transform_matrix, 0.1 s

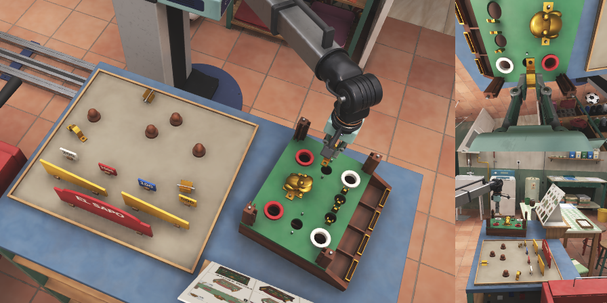R 623 -556 178, -1 0 -100, -99 13 1, 15. Base. Camera 562 -1203 1147, -16 48 -86, 93 37 4
matrix: -0.131 -0.991 -0.010 0.623 -0.991 0.131 0.003 -0.556 -0.002 0.011 -1.000 0.178; gripper: 0.015
base: 0.000 0.000 0.000

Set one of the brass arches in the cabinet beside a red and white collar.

matrix: -0.151 -0.988 0.006 0.633 -0.988 0.151 0.000 -0.556 -0.001 -0.005 -1.000 0.142; gripper: 0.007
